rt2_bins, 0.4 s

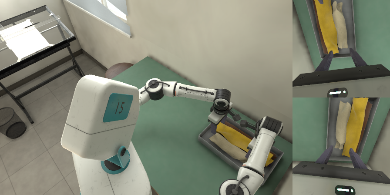R 667 -147 138, 14 1 -99, 95 29 14, 70. L 612 36 138, 16 -3 -99, -95 -29 -14, 70. Base. Camera 94 -299 1025, 23 61 -76, 90 -44 -7

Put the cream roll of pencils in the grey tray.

0 108 152 137 128 132 129 102 108 154 137 127 130 129 98 128 128 128
